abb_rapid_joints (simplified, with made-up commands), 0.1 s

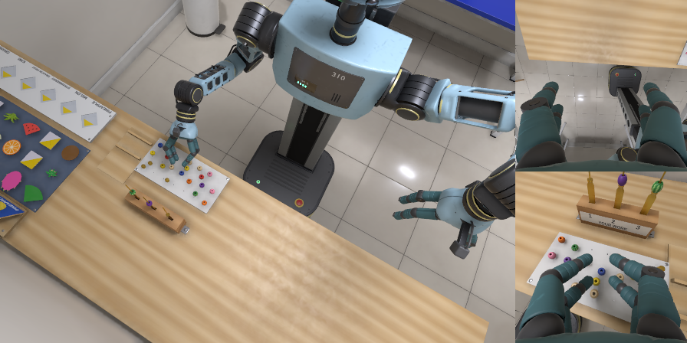R joints -27 11 23 135 39 -68 66, 419 -307 78, 71 20 -67, 27 -96 1, 22, tips 19 -19 131, 19 19 131, -19 19 131, -19 -19 131. L joints 164 52 -137 89 128 -110 115, 404 342 456, 0 0 -100, 0 -100 0, 112, tips 19 66 131, 19 -66 131, -19 -66 131, -19 66 131. Torso joints 708. Base. Camera 716 68 1078, -36 -12 -93, -47 88 6
T_ROB_R: MoveAbsJ [-26.6,10.9,22.6,135.0,39.5,-68.0,65.7], v10, fine, tool0;
T_ROB_R: g_MoveTo 21.5;
T_ROB_R: Set_thumb [18.6,-18.9,131.0];
T_ROB_R: Set_index [18.6,18.9,130.6];
T_ROB_R: Set_middle [-18.6,18.9,131.2];
T_ROB_R: Set_ring [-18.6,-19.4,130.9];
T_ROB_L: MoveAbsJ [164.1,52.4,-136.7,88.8,128.2,-109.7,115.5], v10, fine, tool0;
T_ROB_L: g_MoveTo 111.7;
T_ROB_L: Set_thumb [18.6,66.1,131.0];
T_ROB_L: Set_index [18.6,-66.1,131.0];
T_ROB_L: Set_middle [-18.6,-66.1,131.0];
T_ROB_L: Set_ring [-18.6,66.1,131.0];
Set_torso [707.9];
Set_base [0.0,0.0,0.0];

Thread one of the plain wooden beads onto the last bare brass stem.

T_ROB_R: MoveAbsJ [-31.2,10.6,22.0,133.8,42.0,-65.2,60.5], v200, fine, tool0;
T_ROB_R: Set_thumb [18.6,-18.6,130.8];
T_ROB_R: Set_index [18.6,19.0,130.6];
T_ROB_R: Set_middle [-18.6,18.8,131.1];
T_ROB_R: Set_ring [-18.6,-19.8,130.7];
T_ROB_L: MoveAbsJ [164.0,52.2,-136.7,88.7,128.1,-109.6,115.4], v10, fine, tool0;
Set_base [-0.1,0.0,0.0];
